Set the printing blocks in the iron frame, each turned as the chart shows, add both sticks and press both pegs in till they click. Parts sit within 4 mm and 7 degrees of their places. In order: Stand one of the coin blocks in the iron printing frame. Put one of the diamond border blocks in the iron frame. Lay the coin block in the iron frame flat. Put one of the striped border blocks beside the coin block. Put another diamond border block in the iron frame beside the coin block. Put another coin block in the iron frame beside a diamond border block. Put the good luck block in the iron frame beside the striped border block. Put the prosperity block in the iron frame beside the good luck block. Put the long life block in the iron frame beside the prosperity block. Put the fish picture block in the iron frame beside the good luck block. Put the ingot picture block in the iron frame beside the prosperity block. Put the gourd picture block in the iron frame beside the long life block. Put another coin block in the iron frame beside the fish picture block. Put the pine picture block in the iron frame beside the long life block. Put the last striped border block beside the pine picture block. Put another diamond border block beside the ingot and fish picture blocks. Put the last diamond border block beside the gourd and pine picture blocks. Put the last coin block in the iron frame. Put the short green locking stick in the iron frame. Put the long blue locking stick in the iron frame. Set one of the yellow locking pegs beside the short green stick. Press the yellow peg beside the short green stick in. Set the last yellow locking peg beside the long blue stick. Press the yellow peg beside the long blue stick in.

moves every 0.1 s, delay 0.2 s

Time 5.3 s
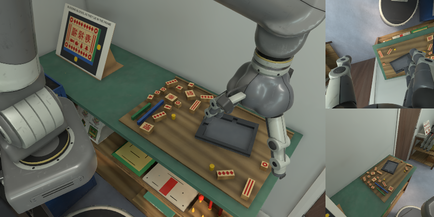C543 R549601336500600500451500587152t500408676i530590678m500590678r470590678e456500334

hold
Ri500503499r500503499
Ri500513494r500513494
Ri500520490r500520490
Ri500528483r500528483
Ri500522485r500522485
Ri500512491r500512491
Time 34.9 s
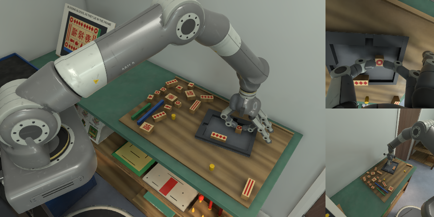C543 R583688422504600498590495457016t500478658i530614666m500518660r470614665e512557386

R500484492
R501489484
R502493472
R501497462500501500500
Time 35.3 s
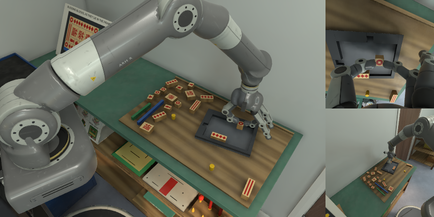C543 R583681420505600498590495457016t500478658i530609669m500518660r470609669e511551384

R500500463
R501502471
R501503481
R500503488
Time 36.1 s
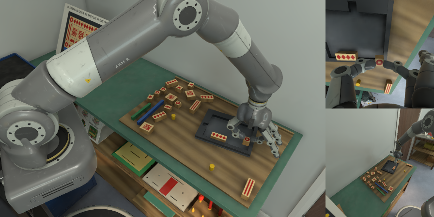C543 R584682400505600498590495456016t500478658i530609669m500518660r470609669e512547374

hold
R500508500
R500516501
R500517500
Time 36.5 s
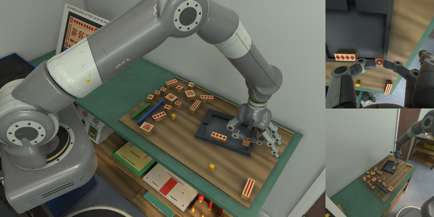C543 R584682400505600498590495456016t500478658i530609669m500518660r470609669e513548375

R500512499
R501506498
R501503497m500498499
Rt500501500m500499500
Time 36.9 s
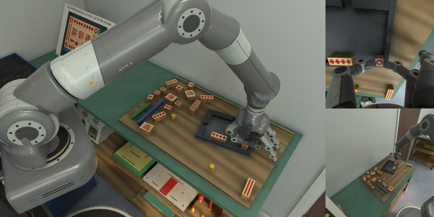C543 R584689400504600498590495456016t500478658i530609669m500518660r470609669e515552375

R500499499t500499500m500501500
Rt500497500m500502500
Rm500503500
Rt500498500i500504497m500503500r500505497
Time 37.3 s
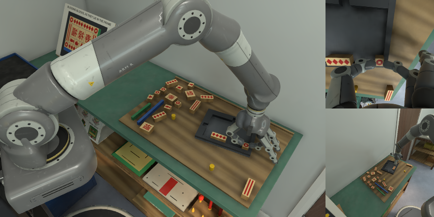C543 R584689399505600498590495456017t500478658i530609669m500518660r470609669e515552375

Ri500510493r500510493
R500499500i500512491r500512491
R500492500i500510492r500510492
R500486498i500507495r500507494
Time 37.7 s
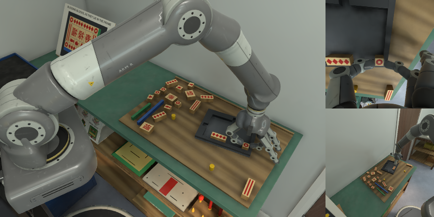C543 R584689399505600498590495456022t500476658i530615665m500521660r470615665e515551375

R498487490500501500500r500504496
R496491479500502500500i500502498
R493492461500503500500i500501499
R490492446500504500500r500501499
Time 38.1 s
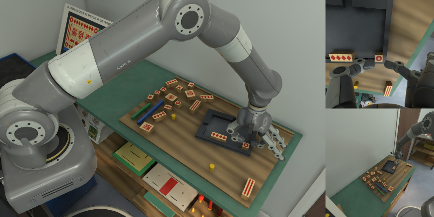C543 R584684396505600498589495456022t500476658i530624658m500521660r470623658e513546372

R489496440500504500500
R489502441500504501500e500489466
R491506451500504501500e502495470
R493507461500503500500
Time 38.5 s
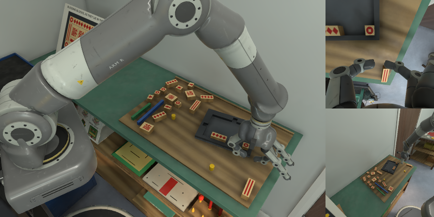C543 R580682373505600498587494451023t500476658i530625657m500521660r470624657e512539358

R495506474
R497505485
R499505493
R500504498
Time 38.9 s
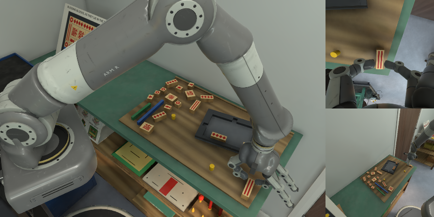C543 R577685357505600498585495448023t500476658i530625657m500521660r470624657e512539351

hold
R500500501500501500500
hold
hold
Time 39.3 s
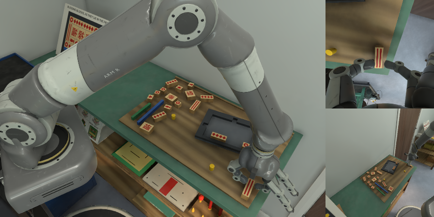C543 R577686356505600498585495447023t500476658i530625657m500521660r470624657e513539351

R500507500
R500513500
R500512500
R500508500t500504500m500496500
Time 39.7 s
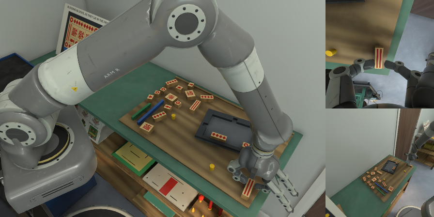C543 R577688356504600498584495447023t500476658i530625657m500521660r470624657e514542351

R499505500t500505500m500495500
Rt500505500m500495500
R500501500t500499500m500499500
Rt500501499i500496504m500497498r500497503
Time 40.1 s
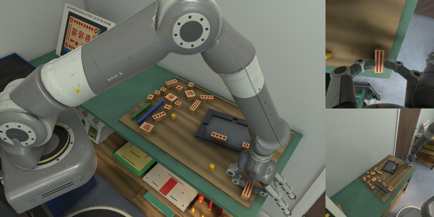C543 R577691356505600498584495447017t500479658i530625657m500519660r470624657e515543352

Ri500493506r500495505
Rt500502499i500493506m500496498r500493506
R499500500i500494505r500492506
R500496500i500494505r500495504
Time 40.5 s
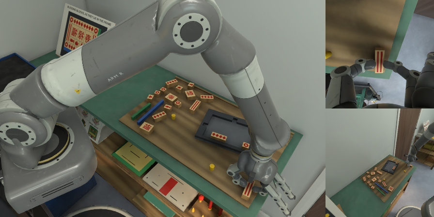C543 R577691356505600498584495447017t500478658i530620661m500518660r470621660e515543352

R500491500i500494504r500494504
R500485500i500497502m500497499r500494504
R500480502
R502480510i500497502r500496502
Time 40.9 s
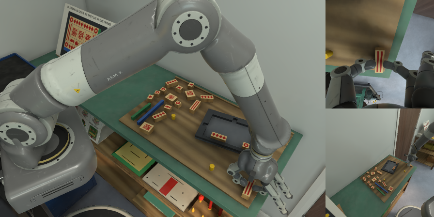C543 R577689356505600498584495447016t500478658i530613667m500518660r470613666e513540351

R505483520499499501500
R509489537499497501500
R513495552500497500500
R514498559500497500500
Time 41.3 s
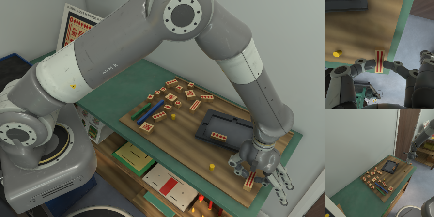C543 R579681363504600497585495448016t500478658i530611668m500518660r470608669e511538357

R514499560500496500500
R514501559500496500500
R513502556500497500500
R511502548500497499500
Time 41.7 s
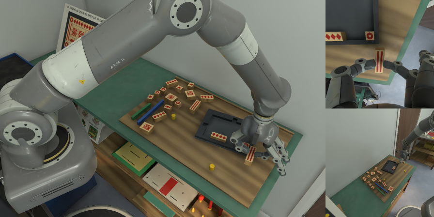C543 R584680389504600497588495452016t500478658i530610669m500518660r470608669e513545371

R509502537
R506502524501499499500
R503502514501499500500
R502502507
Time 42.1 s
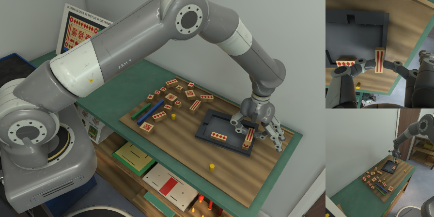C543 R589681409504600497589495455016t500478658i530610669m500518660r470608669e513553380

R500503502
hold
hold
hold
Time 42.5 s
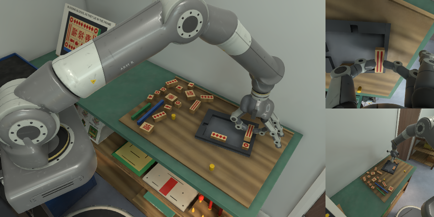C543 R589682411504600497590495456016t500478658i530610669m500518660r470608669e514554381

R500508500
R500515500
R500516500
R500511499
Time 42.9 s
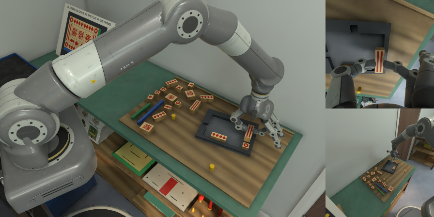C543 R589685411504600498590495456016t500478658i530610669m500518660r470608669e515556381

R500507497
R501503497i500499500m500498499
R501500498t500501500m500499500
R500499499t500499500i500501500m500501500
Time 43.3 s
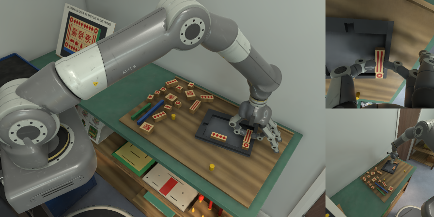C543 R589689410504600498590495456016t500478658i530610669m500518660r470608669e516559381

Rt500497500m500502500
Rm500503500
Rt500498500i500505496m500503500r500507495
Ri500509492r500511493
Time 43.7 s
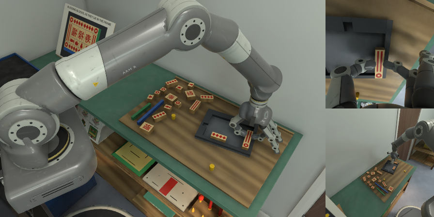C543 R590689410504600498590495456019t500477658i530611668m500519660r470608669e516558381

R500498500i500510492r500513491
R500492500e499495496
R499486501500501500500i500508494r500506495
R496487508500505500500i500508493
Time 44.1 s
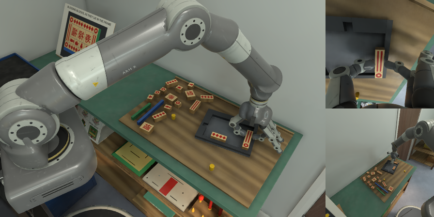C543 R590688410504600498590495456022t500476658i530616665m500521660r470620661e515557380

R490493519500510500500i500505495
R482494534500518500500
R474493548500525500500r500501499
R470494554499529500500i500501499
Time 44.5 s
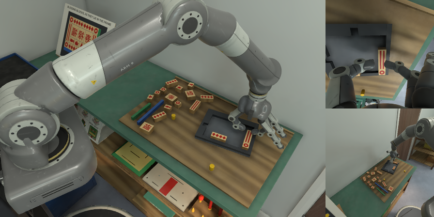C543 R586684416504600497584495446023t500476658i530624658m500521660r470624658e511554386

R469497556499531500500
R470499556500531500500
R471501556500530500500
R471504554500529500500
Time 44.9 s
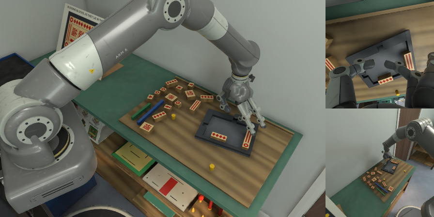C543 R573681440503600495551495414023t500476658i530625657m500521660r470624657e501556403

R472506551500528500500e483519527
R478506543500523500500
R484506535501518500500
R491505524501512500500
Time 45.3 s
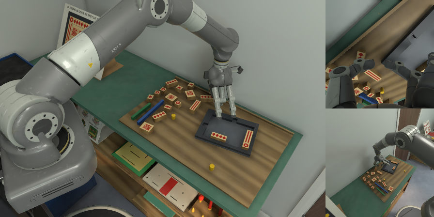C543 R560683463500600494509494401023t500476658i530625657m500521660r470625657e493565416

R496503514500506500500
R499503506
R500503502
R500502500
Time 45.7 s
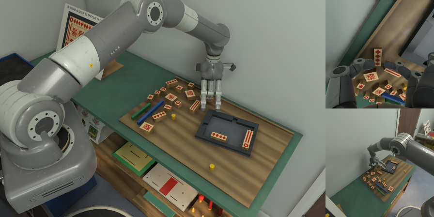C543 R556685473499600494493494400023t500476658i530625657m500521660r470625657e491570419

hold
hold
hold
R500507500
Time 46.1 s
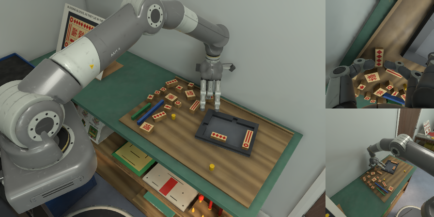C543 R556686473499600495493494400023t500476658i530625657m500521660r470625657e491571419

R500513500
R500513500
R501508500t500504500m500496500
R500504500t500505500m500495500
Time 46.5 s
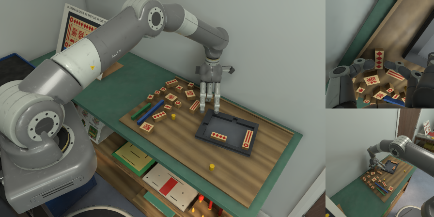C543 R556690473499600494493494400023t500476658i530625657m500521660r470625657e492574420

R500502500t500505500m500495500
R500501500t500504500m500496500
Rt500500499i500499501m500497499r500499501
Ri500495505m500496498r500493506
Rt500500498i500493506
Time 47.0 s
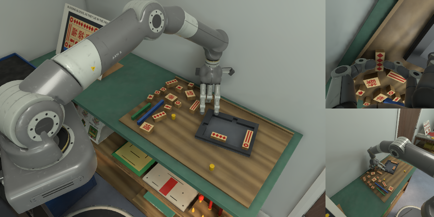C543 R557691473499600495493495400016t500479659i530625657m500519661r470625657e492574420

R500500500t500501499i500493506r500492506
R500496500i500494505r500492506
R500491500i500493505r500492505
R500484500t500502499i500495504r500493505
